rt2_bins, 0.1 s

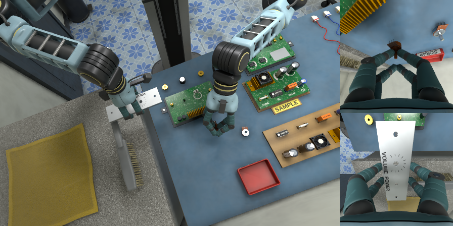R 474 -190 122, 0 0 -100, 99 15 0, 50, tips 18 -34 131, 19 33 131, -19 33 131, -19 -34 131. L 599 47 83, 53 -23 -82, 37 93 -2, 4, tips 19 9 131, 19 -11 132, -19 -4 130, -19 7 130. Base. Camera 731 -40 660, -35 -7 -93, 19 97 -14

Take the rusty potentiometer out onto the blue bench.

0 128 128 128 128 128 128 174 128 128 128 128 128 128 128 128 128 128 128 128 128 128 121 128 128 128 255 128 128 128 128 128 128 128 128 128 128 128 128 128 128 128
